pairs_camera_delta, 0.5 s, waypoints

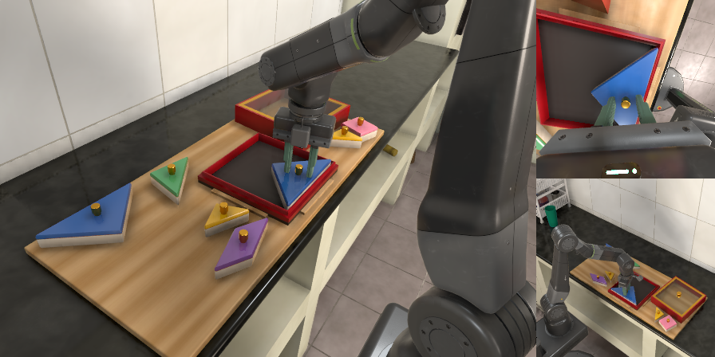R 64 -22 790, -6 80 60, 96 21 -19, 36. Base. Camera 521, 6 -80 -60

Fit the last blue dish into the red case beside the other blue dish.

position x=-15 y=-20 z=-23 rotation rx=+0.0 ry=-0.5 rz=-0.5 | base forward=+0 left=+0 turn_left=+0.0
